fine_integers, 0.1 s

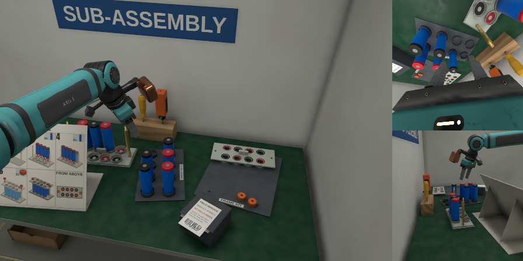R 653 -22 1004, 26 -19 -95, 62 79 1, 53. Camera -72 -461 1587, 78 23 -58, 30 -95 2
65300,-2215,100439,9255,26702,-1382,5332

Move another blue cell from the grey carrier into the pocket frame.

63553,-7184,98086,8561,26891,-1373,5332
